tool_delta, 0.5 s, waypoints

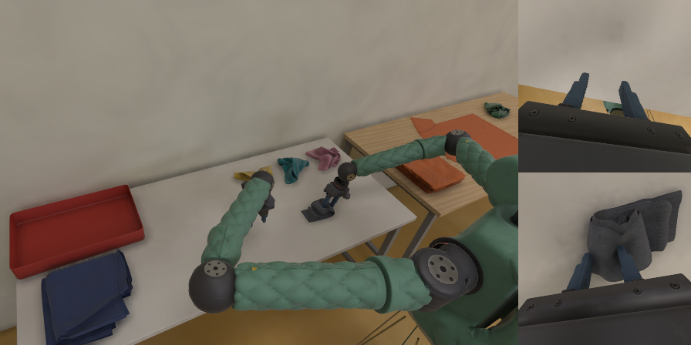R 440 1168 1169, -23 97 -9, -89 -25 -38, 40. L 80 1017 901, 0 100 0, 87 0 49, 50. Base. Camera 1990, 6 65 76, 100 -9 0

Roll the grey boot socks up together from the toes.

R500505504491501500488 L500500500500500500500 B500500500
